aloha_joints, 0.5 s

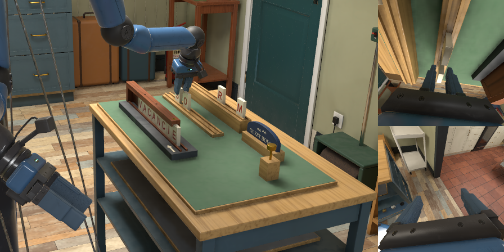R joints 60 -11 111 50 -80 91, 402 -439 223, 80 12 -58, 34 -90 28, 94. L joints 60 14 71 -20 -79 75, 248 653 81, -24 27 -93, -74 -67 0, 26. Torso joints 811. Base. Camera 793 -1176 720, -25 89 -38, 96 29 4
[1.040, 0.248, 1.239, -0.356, -1.384, 1.313, 0.28, 1.052, -0.185, 1.939, 0.880, -1.391, 1.590, 1.00, 0.811, 0.000, 0.000, 0.000]

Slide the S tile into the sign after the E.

[1.041, 0.255, 1.190, -0.358, -1.343, 1.320, 0.00, 1.051, -0.185, 1.940, 0.880, -1.390, 1.591, 1.00, 0.811, 0.000, 0.000, 0.000]
